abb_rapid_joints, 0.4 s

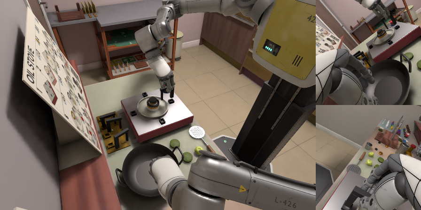R joints 37 69 -42 124 105 -68 -34, 457 -229 168, -20 0 -98, 1 100 0, 7, tips 17 38 134, 25 61 135, 6 61 135, -11 47 60. L joints 55 48 -51 86 110 -62 -57, 666 141 158, 0 -20 -98, 1 98 -20, 26, tips 15 -30 134, 25 -71 135, 7 -72 135, -11 -43 71. Torso joints 792. Base. Camera 799 350 699, -32 -64 -69, -90 44 1
T_ROB_R: MoveAbsJ [36.7,68.8,-41.7,124.2,104.5,-67.9,-33.6], vmax, fine, tool0;
T_ROB_R: g_MoveTo 6.8;
T_ROB_R: Set_thumb [16.5,38.1,134.1];
T_ROB_R: Set_index [25.3,61.0,135.5];
T_ROB_R: Set_middle [6.3,61.0,135.3];
T_ROB_R: Set_ring [-10.6,46.9,60.3];
T_ROB_L: MoveAbsJ [55.3,47.9,-51.0,85.9,110.1,-62.0,-56.5], vmax, fine, tool0;
T_ROB_L: g_MoveTo 25.6;
T_ROB_L: Set_thumb [15.1,-29.6,134.0];
T_ROB_L: Set_index [25.4,-71.2,135.3];
T_ROB_L: Set_middle [6.6,-71.6,135.0];
T_ROB_L: Set_ring [-11.1,-43.3,70.8];
Set_torso [792.2];
Set_base [0.0,0.0,0.0];

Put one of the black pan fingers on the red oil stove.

T_ROB_R: MoveAbsJ [36.7,68.7,-41.8,124.4,104.3,-67.7,-33.2], vmax, fine, tool0;
T_ROB_R: g_MoveTo 0.0;
T_ROB_R: Set_thumb [15.5,58.0,126.1];
T_ROB_R: Set_index [23.8,50.6,131.3];
T_ROB_R: Set_middle [6.0,51.4,130.1];
T_ROB_R: Set_ring [-10.6,46.3,60.4];
T_ROB_L: g_MoveTo 26.1;
T_ROB_L: Set_thumb [15.3,-29.3,133.5];
T_ROB_L: Set_index [25.4,-71.4,135.4];
T_ROB_L: Set_middle [6.6,-71.8,135.1];
T_ROB_L: Set_ring [-11.1,-43.3,70.9];
Set_base [0.1,0.1,0.0];
